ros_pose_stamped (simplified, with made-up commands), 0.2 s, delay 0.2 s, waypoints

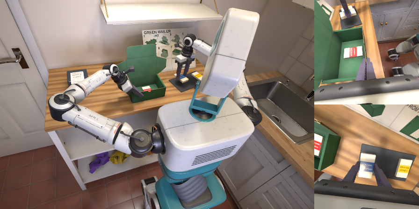R 571 -187 75, -1 0 -100, 31 -95 0, 54. L 470 124 58, 4 -62 -79, -100 -7 0, 3. Base. Camera -276 339 767, 65 -29 -71, -32 -94 9
right_pose: {position: {x: 0.5707, y: -0.1867, z: 0.0746}, orientation: {x: 0.988, y: 0.157, z: -0.003, w: 0.000}}
right_gripper: {position: 0.0538}
left_pose: {position: {x: 0.4702, y: 0.1239, z: 0.0578}, orientation: {x: 0.690, y: -0.646, z: 0.240, w: 0.223}}
left_gripper: {position: 0.0026}
base: {forward: 0.0000, left: 0.0000, turn_left: 0.000}

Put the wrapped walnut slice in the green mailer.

right_pose: {position: {x: 0.5377, y: -0.0907, z: 0.1203}, orientation: {x: 0.995, y: 0.095, z: 0.002, w: -0.004}}
right_gripper: {position: 0.0519}
left_pose: {position: {x: 0.4700, y: 0.1235, z: 0.0578}, orientation: {x: 0.689, y: -0.646, z: 0.240, w: 0.223}}
left_gripper: {position: 0.0000}
base: {forward: 0.0000, left: 0.0000, turn_left: 0.001}
